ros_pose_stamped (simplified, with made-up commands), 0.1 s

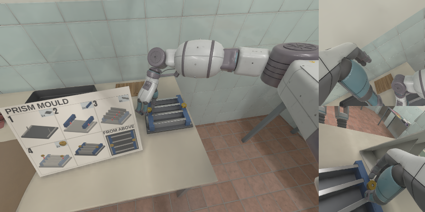R 621 -46 74, 0 1 -100, -68 73 1, 34, tips 22 31 153, 30 85 154, 6 85 154. L 664 -72 588, 0 0 -100, -100 0 0, 119, tips 22 14 152, 30 -130 154, 6 -130 154. Base. Head -11 49. Camera 203 -15 575, 65 -13 -75, -20 -98 0
right_pose: {position: {x: 0.6213, y: -0.0455, z: 0.0741}, orientation: {x: -0.367, y: 0.930, z: 0.003, w: 0.001}}
right_gripper: {position: 0.0341}
right_thumb: {thumb_x: 0.0216, thumb_y: 0.0307, thumb_z: 0.1533}
right_index: {index_x: 0.0298, index_y: 0.0850, index_z: 0.1543}
right_middle: {middle_x: 0.0058, middle_y: 0.0852, middle_z: 0.1543}
left_pose: {position: {x: 0.6645, y: -0.0718, z: 0.5885}, orientation: {x: -0.707, y: 0.707, z: -0.001, w: 0.001}}
left_gripper: {position: 0.1190}
left_thumb: {thumb_x: 0.0215, thumb_y: 0.0136, thumb_z: 0.1519}
left_index: {index_x: 0.0299, index_y: -0.1296, index_z: 0.1536}
left_middle: {middle_x: 0.0058, middle_y: -0.1301, middle_z: 0.1545}
base: {forward: 0.0000, left: 0.0000, turn_left: 0.000}
head: {pan: -0.199, tilt: 0.852}

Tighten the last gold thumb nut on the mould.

right_pose: {position: {x: 0.6225, y: -0.0449, z: 0.0741}, orientation: {x: -0.542, y: 0.841, z: 0.000, w: -0.002}}
right_gripper: {position: 0.0347}
right_thumb: {thumb_x: 0.0211, thumb_y: 0.0306, thumb_z: 0.1533}
right_index: {index_x: 0.0298, index_y: 0.0848, index_z: 0.1542}
right_middle: {middle_x: 0.0058, middle_y: 0.0854, middle_z: 0.1544}
left_pose: {position: {x: 0.6643, y: -0.0720, z: 0.5884}, orientation: {x: -0.707, y: 0.707, z: -0.001, w: 0.001}}
head: {pan: -0.198, tilt: 0.853}
